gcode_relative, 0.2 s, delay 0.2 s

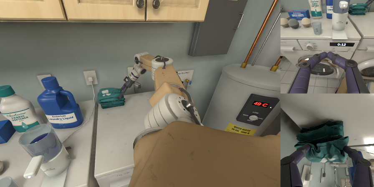R 364 -709 80, 59 16 -79, -26 97 0, 85, tips 0 -53 147, 0 49 148. L 338 31 61, 54 -73 -41, -81 -59 0, 0, tips 0 7 145, 0 -7 146. Base. Head -75 32. Camera 47 -89 500, 23 -82 -52, -96 -27 0

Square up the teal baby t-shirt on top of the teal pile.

T1 G91 G1 X0.0 Y0.0 Z0.0 A0.0 B0.0 C0.0 S80.4
T1 M100 (thumb) 0.0 1.8 0.5
T1 M100 (index) 0.0 -1.2 0.3
